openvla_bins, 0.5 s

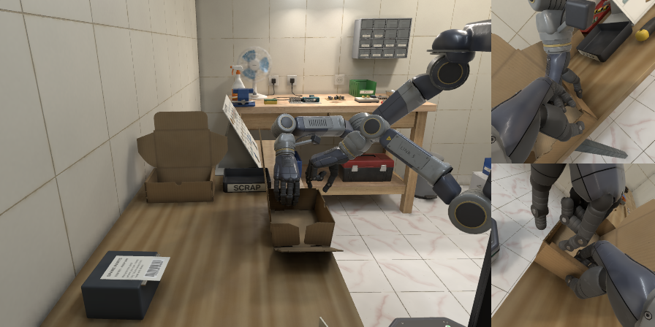R 141 113 1073, 1 95 32, 2 32 -95, 3, tips 17 42 122, 23 61 124, 4 61 125, -12 61 120, -27 61 109. L 217 68 1042, -13 92 36, 95 22 -21, 17, tips 15 -24 125, 15 -69 125, 7 -44 74, -10 -40 66, -22 -39 60. Base. Camera 1289, -1 -95 -32

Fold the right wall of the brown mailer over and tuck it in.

129 128 127 128 128 128 31 125 99 143 130 146 134 127 139 131 128 134 129 128 132 128 129 144 132 128 128 128 46 128 128 128 128 128 128 128 128 128 128 128 128 128 128 128 128 128 128
